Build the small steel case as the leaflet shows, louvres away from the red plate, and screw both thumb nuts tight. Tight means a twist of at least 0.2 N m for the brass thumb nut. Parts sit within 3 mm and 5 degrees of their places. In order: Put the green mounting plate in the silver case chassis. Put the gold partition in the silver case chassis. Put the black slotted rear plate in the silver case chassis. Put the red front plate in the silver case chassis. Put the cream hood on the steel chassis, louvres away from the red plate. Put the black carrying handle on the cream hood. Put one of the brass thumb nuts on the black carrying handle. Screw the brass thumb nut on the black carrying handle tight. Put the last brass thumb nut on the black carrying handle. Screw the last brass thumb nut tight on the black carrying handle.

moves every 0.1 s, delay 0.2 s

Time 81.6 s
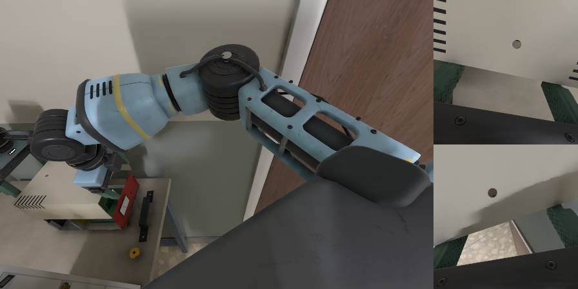C546 R432605321501597524499476597091e505536322 L377604318498600500501500400090e380546240

R492505498 L515508502
R492506498 L515510502500501497500
R492508498 L515511502
R492505499 L515508502
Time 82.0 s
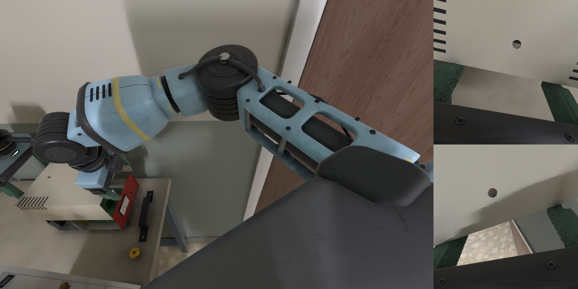C546 R432608321502597524499476597091e505536321 L378606318499600500501500400090e381547241

R491501499 L514504502
L514501502
hold
R492497499
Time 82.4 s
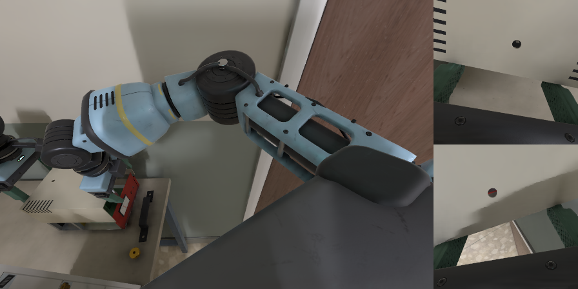C546 R432611321502597524499476597091e505538321 L378610318499600500501500400090e381549241

hold
hold
R491497499 L514500502
R491498499 L514502502
R491501499 L514504502
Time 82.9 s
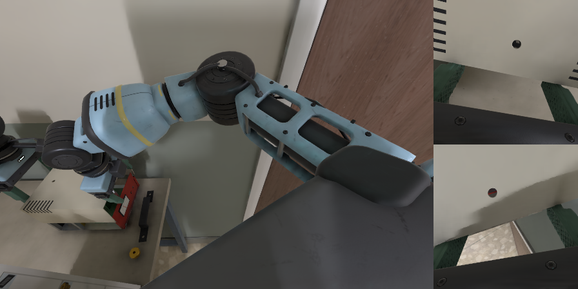C546 R432612321502597524499476597091e505538321 L378610318499600500501500400090e381549241

R491503499 L514506503e503500504
R492504499 L514507503
R492504499 L515507502
R491502499 L514506502
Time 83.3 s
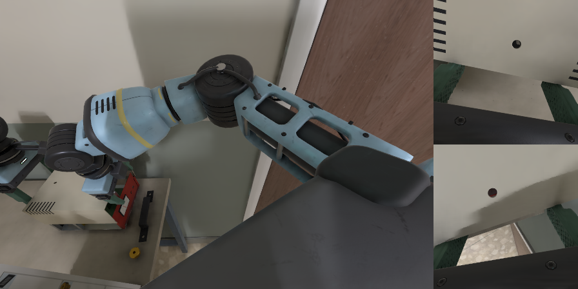C546 R432614322502597524499476597091e504540321 L378612318499600500501500400090e381550241

R491500499 L514503502
hold
hold
hold
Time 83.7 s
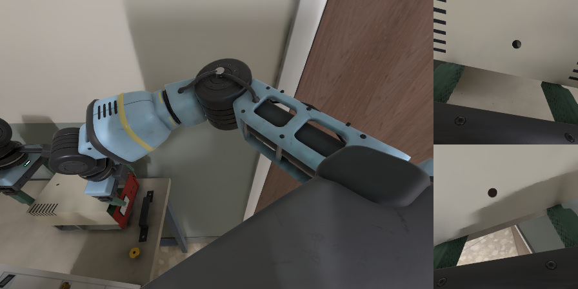C546 R432616322502597524499476597091e504541321 L378615318499600500501500400090e381551241

R491499499 L514503502
R491503499 L514507502
R491509499 L514512502
R492512499 L514514502
R492512498 L515515502
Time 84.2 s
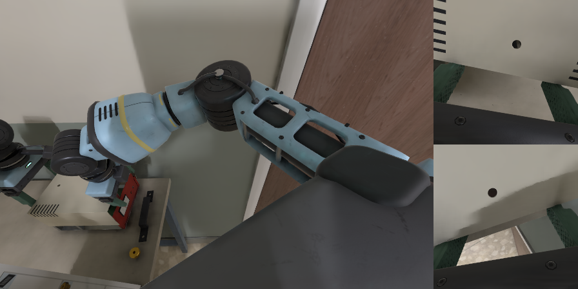C546 R432617322502597524498476597091e504542321 L378616318499600500501500400090e381552241

R492510498 L515513502
R491509499 L514512502
R491507499 L514511502
R492505499 L514509502
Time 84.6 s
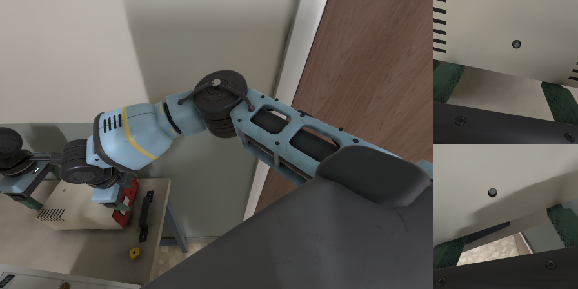C546 R433624321502597524499476597091e503546321 L378623318499600500501500400090e382555242

R492502499e494500495 L515505502
L515502502
hold
hold
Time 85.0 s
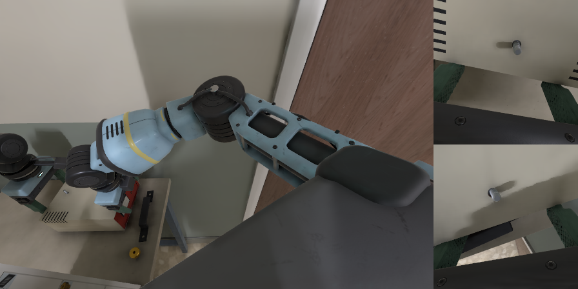C546 R432627322502597524499476597091e502548321 L378626318499600500501500400090e382557242

R493500499500501501500 L512502502
R495499499 L509500502
R499496499 L504496502
R503491499 L500488502
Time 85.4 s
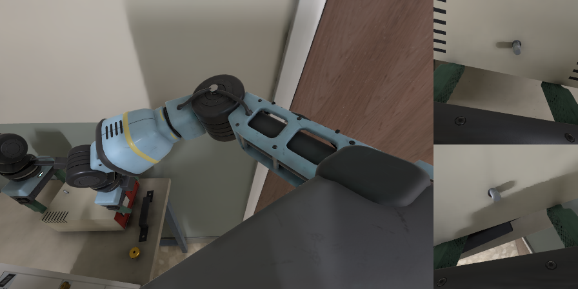C545 R432627322502597524499476597091e502548321 L378626318499600500501500400090e382557242

R506480500 L498474501
R507471500500502500466 L498466500e498480499
R504463500499507501500 L499470500
R502458499498514503500e507475503 L499478500499499500500
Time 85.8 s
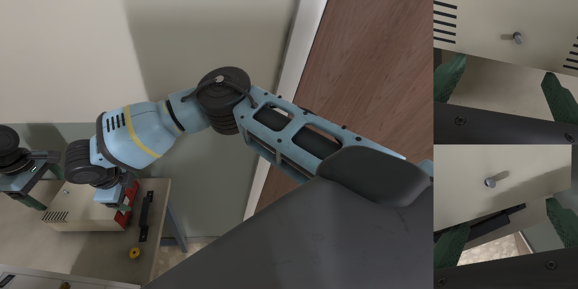C546 R434621321501597525500475597090e505545322 L377619319501600500500500400090e382555242

R504460493498525506500e508475503 L499489499
R507464485497534508500e509478503 L500496500500500500500
R512479475496539508500e509485503
R517495468496541508500e507493503
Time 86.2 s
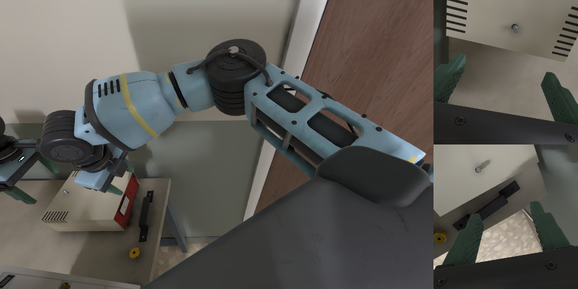C546 R435606320501598522522478595056e508534323 L377611318501600499501499400090e382549242

R517514469496542508500e506502504
R514527473495543507500e502511504
R510538479495541506500e499519504 L500501500
R506540486496537506500e498522503
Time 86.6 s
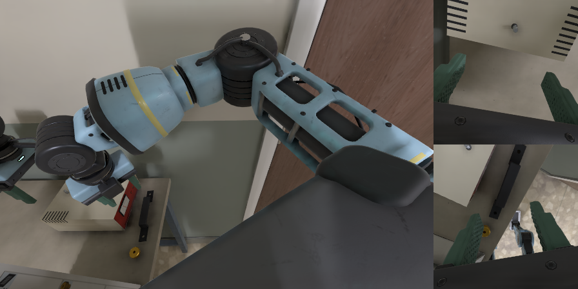C545 R442605306500599516580491559056e511531325 L377611319501600500501500400090e381549242

R504531491497527504500e499518501
R503519495498517502500e500511501
R501508498499508501500
hold
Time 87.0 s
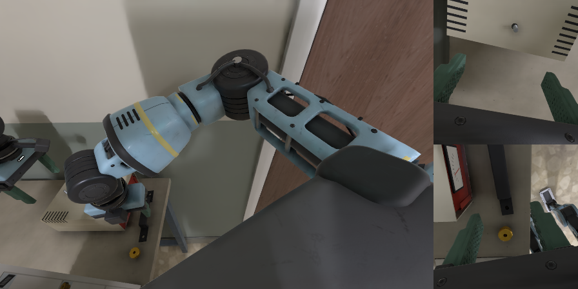C546 R445619301499599511599499516056e511539326 L377611319501600500501500400090e381549242

hold
R500500500
R500502500
R499507503
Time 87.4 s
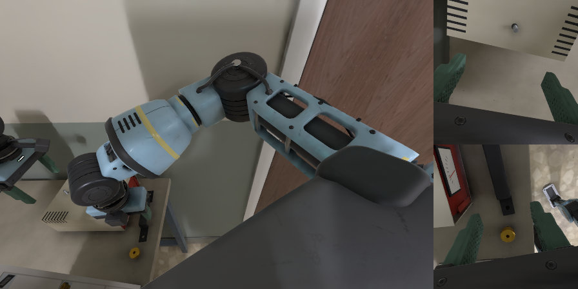C546 R445620300499599510599500512056e511540326 L377611318501600499501499400090e381549242

R498514507
R497524510
R496530511
R497529508
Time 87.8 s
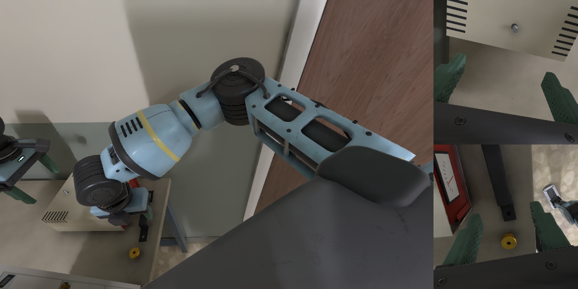C546 R444625302499600510599500512056e511542326 L377611318501600499501499400090e381549242

R499523504
R500517501e498507498
R500512500
R500505500
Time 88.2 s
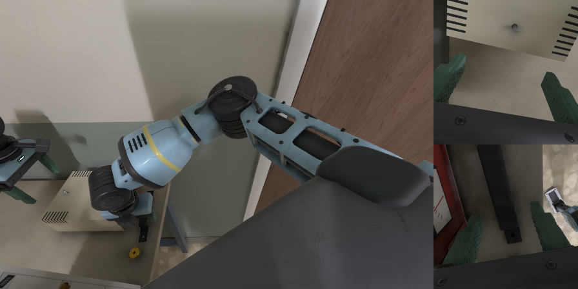C546 R444636305499600510599499512056e510550326 L377611318501600499501499400090e381549242

hold
hold
R500500500500500500460
R500500500500500500460
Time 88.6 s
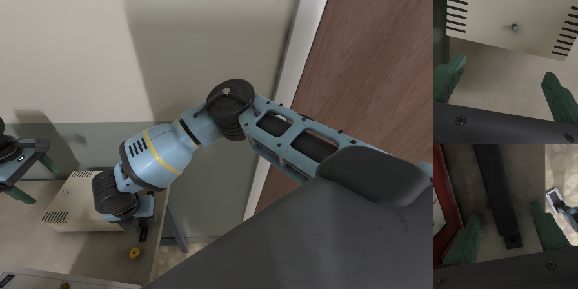C546 R444639305499599510599500512056e509552325 L377611318501600499501499400090e381549242

R500500500500500500460
R500500500500500500468
hold
hold
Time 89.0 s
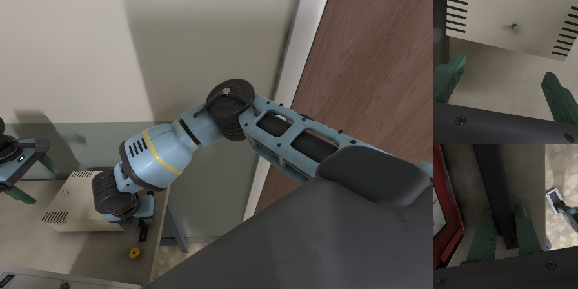C546 R444639305499599510599500512021e509552325 L377611318501600499501499400090e381549242

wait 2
R500496500 L502496496500495500500
R500489500500499500500 L505491490500488500500
R500477500500498500500 L509482480500477500500
R500466499500497500500 L514474471500467500500
R500454500500495500500e507471503 L517469466500461500500e483482468
